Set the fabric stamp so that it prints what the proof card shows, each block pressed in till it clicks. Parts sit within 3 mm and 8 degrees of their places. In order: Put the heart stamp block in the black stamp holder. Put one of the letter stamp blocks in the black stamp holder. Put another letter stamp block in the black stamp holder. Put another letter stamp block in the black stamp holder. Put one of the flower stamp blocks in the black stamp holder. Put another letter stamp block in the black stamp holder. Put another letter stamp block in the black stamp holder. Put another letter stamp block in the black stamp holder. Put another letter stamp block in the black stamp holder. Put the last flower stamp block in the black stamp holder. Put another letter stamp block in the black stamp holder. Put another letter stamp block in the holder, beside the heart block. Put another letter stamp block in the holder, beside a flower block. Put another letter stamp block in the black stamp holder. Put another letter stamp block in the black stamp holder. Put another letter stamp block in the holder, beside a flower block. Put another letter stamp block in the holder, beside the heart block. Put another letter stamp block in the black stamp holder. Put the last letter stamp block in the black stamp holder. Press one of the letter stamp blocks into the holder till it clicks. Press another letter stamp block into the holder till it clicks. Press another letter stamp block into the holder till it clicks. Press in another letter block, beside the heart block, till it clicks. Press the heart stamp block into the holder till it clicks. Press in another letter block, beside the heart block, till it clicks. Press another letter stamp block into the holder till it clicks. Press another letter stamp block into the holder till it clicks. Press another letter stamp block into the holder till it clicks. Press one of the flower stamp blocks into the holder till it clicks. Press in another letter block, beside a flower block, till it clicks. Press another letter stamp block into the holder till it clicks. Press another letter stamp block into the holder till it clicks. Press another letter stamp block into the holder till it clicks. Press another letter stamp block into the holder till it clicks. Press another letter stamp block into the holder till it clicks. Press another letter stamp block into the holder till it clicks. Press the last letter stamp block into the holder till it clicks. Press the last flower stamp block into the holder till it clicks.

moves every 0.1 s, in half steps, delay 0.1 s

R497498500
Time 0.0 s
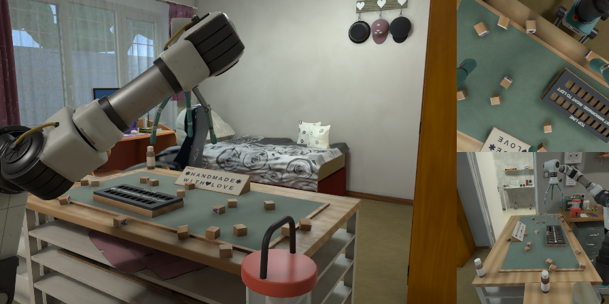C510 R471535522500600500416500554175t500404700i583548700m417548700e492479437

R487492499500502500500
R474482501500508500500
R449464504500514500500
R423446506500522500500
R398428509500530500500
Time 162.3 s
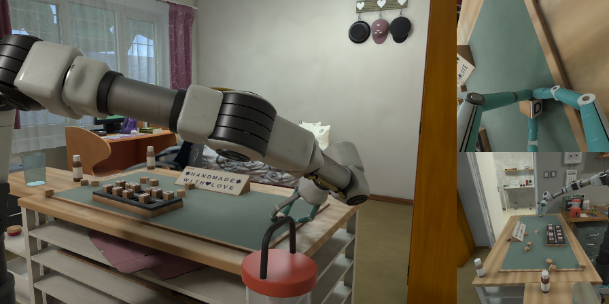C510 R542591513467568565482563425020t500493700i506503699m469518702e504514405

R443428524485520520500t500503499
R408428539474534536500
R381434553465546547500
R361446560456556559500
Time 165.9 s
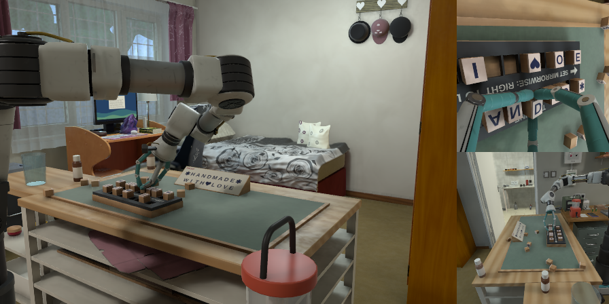C510 R430580560448580531481454587019t500495699i506504700m469518702e500496458

R500506500514500502500
R500512493525500504500
R501518484536500509500t500499500i500498499
R504522482540502511500t500498501
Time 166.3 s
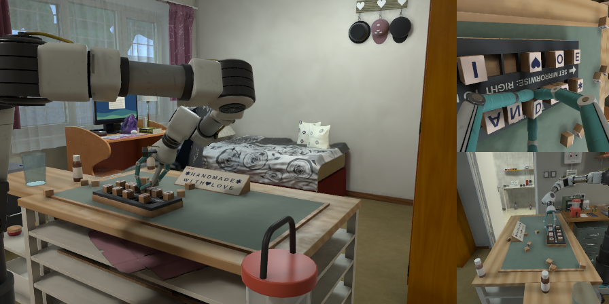C510 R430581560447577537481448583019t500495699i506504700m469517702e501498456

R503518488531502509500t500497501i499498499
R503510493521502505500t500499501
Rt500501500i497500499
Rt500502500
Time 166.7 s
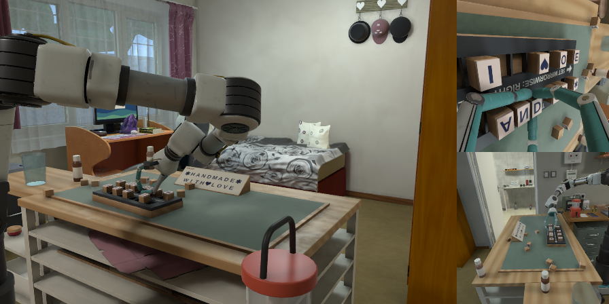C510 R431583559444567548485434574020t500492700i507502699m470517702e503507446

hold
R497498500
Rt500501499i499501500m495503500
Ri499501501
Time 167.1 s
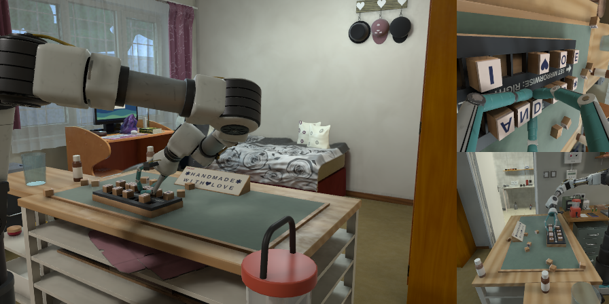C510 R431583559444567549485433573019t500493700i506503699m469517702e503508445

Ri498501501m494503501
Rm495503500
Ri497500500
Ri498500499
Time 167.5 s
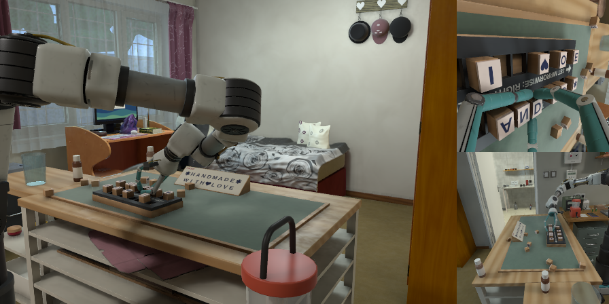C510 R431583559444567549485433573025t500493699i506504700m462521703e503508444

hold
hold
hold
hold
R496484498
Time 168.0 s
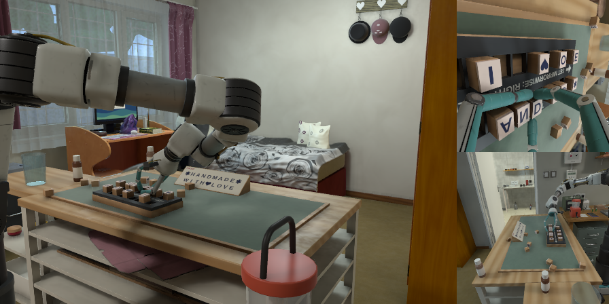C510 R431583559444567549485433573025t500493699i506504700m461522702e503508444

R496470498502498499500
R507456510502494489500
R520452525504486478500i501499500m500500499
R540456545507474458500m499501499
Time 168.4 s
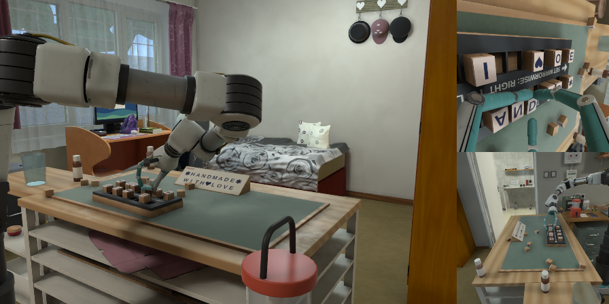C510 R432580559445568549482433572025t500493699i505504700m461522702e504506444

R558466564510462441500
R569476576509452427500t500504499m500500499
R569484579507442417500t500502500m500500499
R566488575503436414500t500501500e449420615
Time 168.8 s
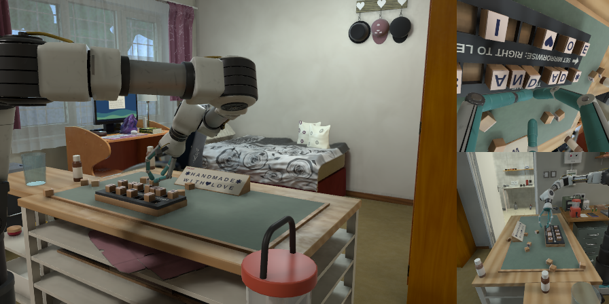C510 R441576568457580543450440562026t500494699i506504700m461522701e502497454

R565492574497432414500t500499500m500500499
R564496572492430417500
R562500573488428418500
R564504575482428424500
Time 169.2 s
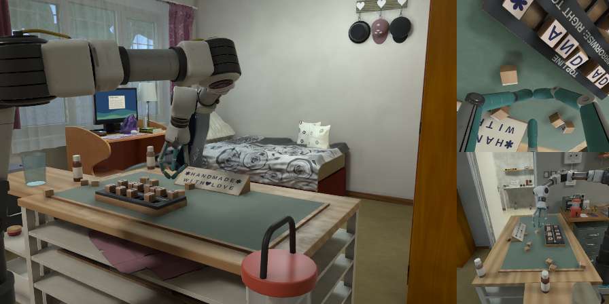C510 R453576579483593531411472536026t500493700i506504700m461522700e493485472

R564506575479430429500
R563512571479440439500
R557516562479450451500
R545520549484464464500
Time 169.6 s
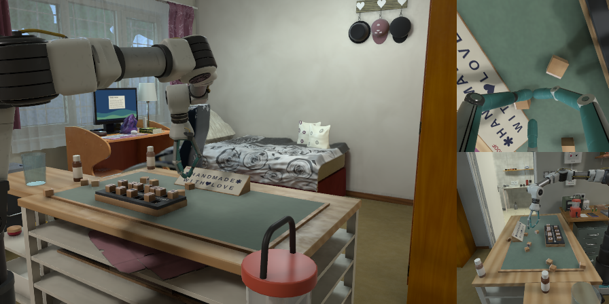C510 R465578590509598520400509501026t500493700i506503700m461522700e478482490

R533518536490476475500
R518512519494486485500
hold
R501502502
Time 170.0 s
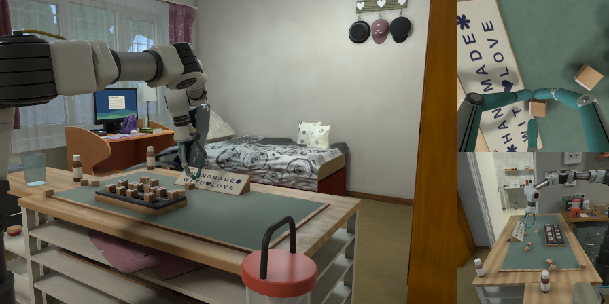C510 R472581596519597516403522487026t500493700i506503700m461522700e469485498

hold
hold
hold
hold
hold
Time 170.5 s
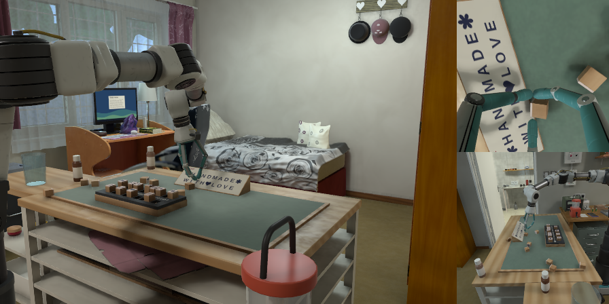C510 R472581596520597516404523486026t500493700i506503700m461522700e468486499

R489504505500502500500
R482512513
R476522517501504502500
R474530519
R480534514
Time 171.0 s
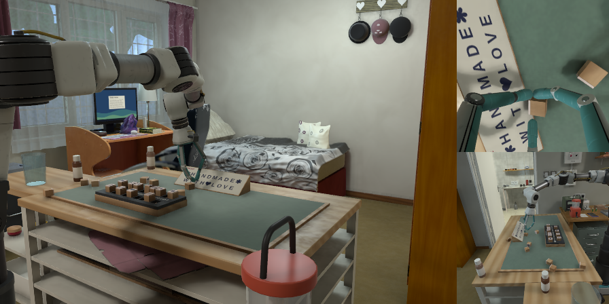C510 R470584598520597516403522487026t500493700i506503700m461522700e466488501

R487534509502502499500
R492530506
R495524503
R496516501
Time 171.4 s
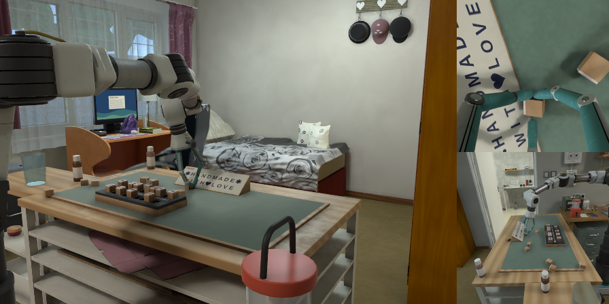C510 R468589600520597516403522488026t500493700i506503700m461522700e463492503

hold
R496502498500500500500
hold
hold
hold
